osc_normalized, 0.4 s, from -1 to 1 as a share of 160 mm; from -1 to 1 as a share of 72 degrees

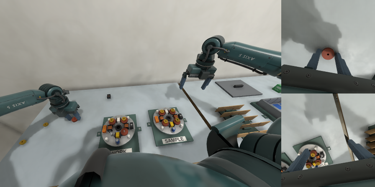R 380 -431 977, 1 1 -100, -36 -93 -1, 110. L 530 226 816, 0 0 -100, -31 -95 0, 41. Base. Camera 107 -29 1294, 69 -26 -68, -35 -94 0

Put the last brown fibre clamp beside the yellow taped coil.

[0.000, 0.000, 0.000, 0.000, 0.000, 0.000, -1.00, -0.001, 0.001, 0.027, 0.000, 0.000, 0.000, 0.50, 0.000, 0.000, 0.000]
